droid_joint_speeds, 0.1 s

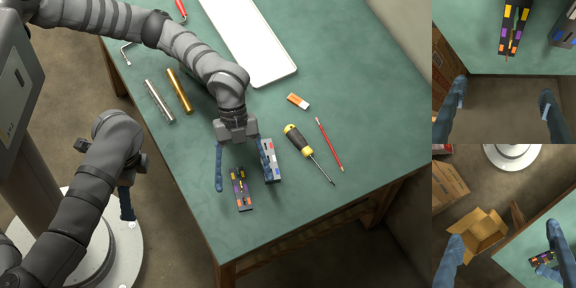R joints 113 38 -96 122 -104 106 -135, 400 -115 226, 0 0 -100, -7 100 0, 124. L joints 54 21 -44 90 -143 93 133, 631 -2 113, 26 -59 -77, 92 39 2, 110. Camera 706 -651 1570, -10 45 -89, 98 19 -1

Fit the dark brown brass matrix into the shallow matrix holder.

[0.00, 0.00, 0.00, 0.00, 0.00, 0.00, 0.00, 0.00, 0.02, 0.01, 0.01, 0.02, 0.01, 0.03, 0.01, 0.11]
